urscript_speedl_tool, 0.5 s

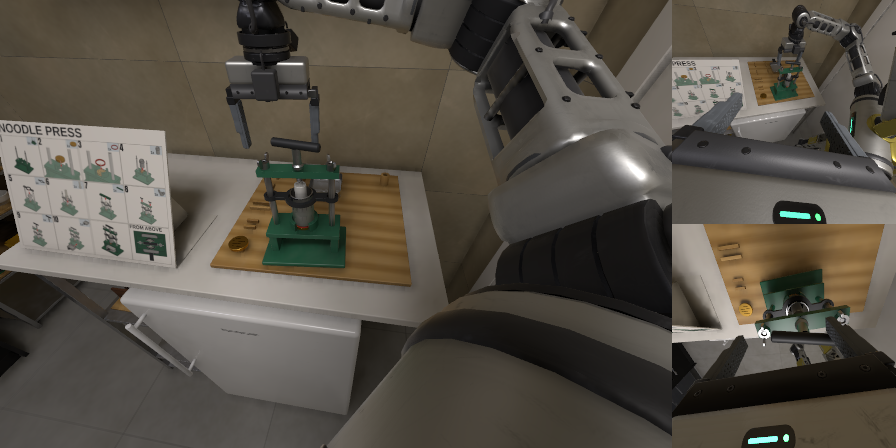R -98 186 415, -1 100 0, 100 1 -1, 110. L -372 -92 9, 45 49 74, 86 0 -51, 110. Base. Head -42 43. Camera 466, 0 68 73, 100 0 0

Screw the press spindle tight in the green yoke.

speedl(in_tool([-0.066, -0.025, 0.001, -0.01, 0.00, 0.07]), a=5) # right
rq_move(0) # right
speedl(in_tool([0.000, 0.000, 0.000, 0.00, 0.00, 0.00]), a=5) # left
rq_move(0) # left
set_base([0.000, 0.000, 0.000])
set_head([0.00, 0.00])
